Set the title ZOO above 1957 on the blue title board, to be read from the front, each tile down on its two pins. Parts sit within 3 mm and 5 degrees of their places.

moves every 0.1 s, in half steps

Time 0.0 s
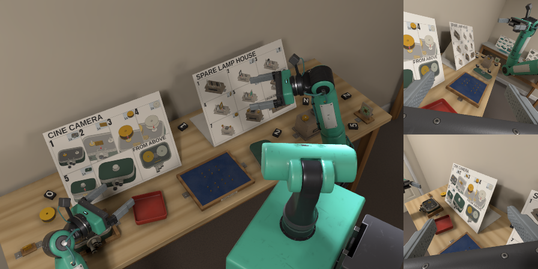C546 R530731513405529507506495600110e613802514 L431762441561506579578480441110e442816340

R500498497 L500498497
R500494497 L500494497
R501480496e500482500 L501480496e499482501
R501464496e500466500 L503464497e501466501
R503452497e501454501 L503452497e499456501
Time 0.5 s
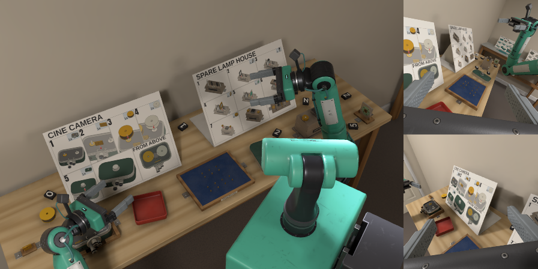C546 R530726513405529507506495600110e613798514 L431756441561506579578480441110e441812340

R503448497e503448506 L500450497e494454503
R500452497e502452504 L500452497e497456503
R500456497e499458501 L500456497e499458501
R501458496e500460500 L500458497e500460500
R501462496e500464497 L501464496e503462500
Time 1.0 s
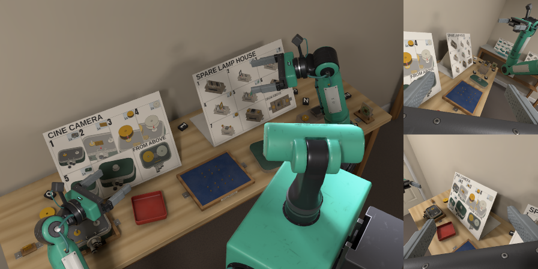C546 R530713513405529507506495600110e614785515 L431744441561506579578480441110e441800340

R501474496e497476489 L503474497e507468498
R501488496
R500496497
hold
hold
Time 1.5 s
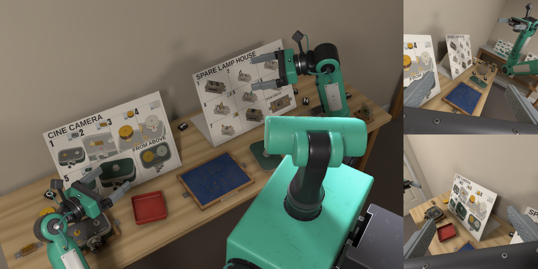C546 R530711513405529507506495600110e613782514 L431742442561506579578480441110e442796340

hold
B501499498
B506494487
B513485470
B520477454
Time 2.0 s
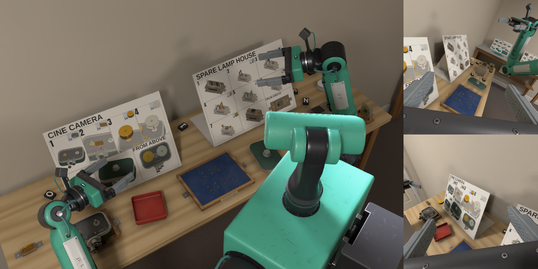C546 R537711519405530513513495599110e619782515 L434742454566506575575480437110e439796349

B524472444
B525471441
B523472444
B519477454
B512485469
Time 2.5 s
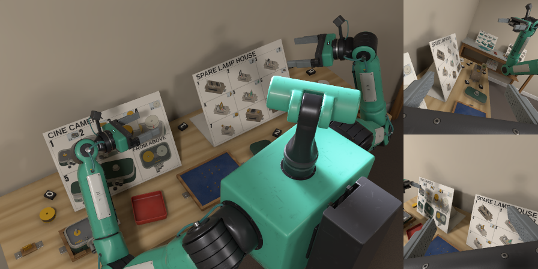C546 R565712541410529531532496595110e644782520 L451742497579507561561480423110e435796393

hold
hold
hold
hold
hold
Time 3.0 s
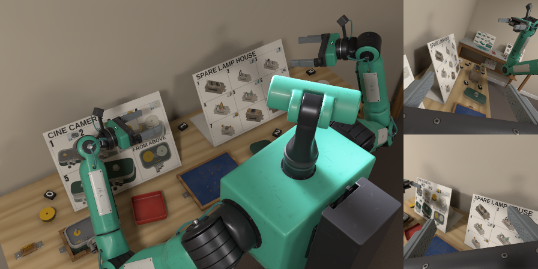C546 R566711540410529532533495594110e647782519 L451742498580506560560480422110e435796397

hold
hold
hold
hold
hold
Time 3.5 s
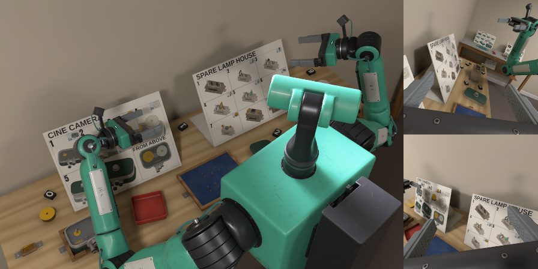C546 R566711541410529532533495594110e647782519 L451742498580506560560480423110e435796398

L479500493499498504460
L453502488496496510460
L430508480492494514460
L416514472489494517471
L410520464488492519500
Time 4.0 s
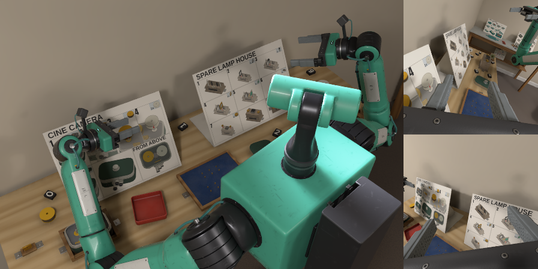C546 R566711541410529532533495594110e647782519 L435744494575520563566482427054e427790393

L411530457488492522500
L417540448488492522500e473478450
L424548444486490520500e480484448
L422552448485490519500e480480451
L415550455485492519500e479474461
